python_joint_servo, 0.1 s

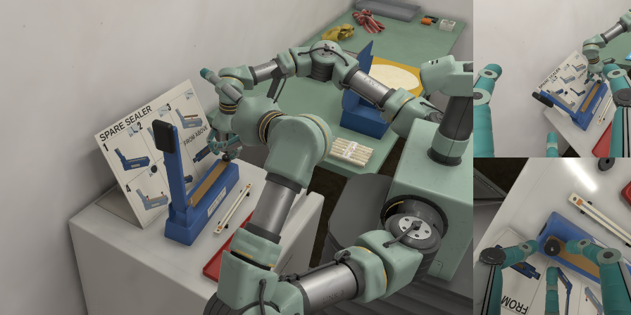R joints 105 22 -117 71 -96 89 102, 605 -163 121, 0 -1 -100, -8 100 -1, 43, tips 0 -30 147, 25 15 146, -25 14 146. L joints 91 60 -26 130 -120 94 -78, 429 206 519, 78 -57 -26, -59 -81 3, 142, tips 0 82 147, 71 -41 147, -71 -41 147. Torso joints 370. Base. Camera 102 903 968, 32 -74 -59, -90 -44 6
right.servo_j([1.834, 0.378, -2.049, 1.231, -1.670, 1.561, 1.774])
right.gripper.move(0.043)
right.move_thumb(0.000, -0.030, 0.147)
right.move_index(0.025, 0.015, 0.146)
right.move_middle(-0.025, 0.014, 0.146)
left.servo_j([1.596, 1.045, -0.458, 2.270, -2.088, 1.636, -1.357])
left.gripper.move(0.142)
left.move_thumb(0.000, 0.082, 0.147)
left.move_index(0.071, -0.041, 0.147)
left.move_middle(-0.071, -0.041, 0.147)
torso.move(0.370)
base.move(0.000, 0.000, 0.000)

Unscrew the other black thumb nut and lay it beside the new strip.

right.servo_j([1.799, 0.380, -2.048, 1.237, -1.683, 1.525, 1.799])
right.move_thumb(0.000, -0.030, 0.146)
right.move_index(0.026, 0.015, 0.146)
right.move_middle(-0.026, 0.015, 0.146)
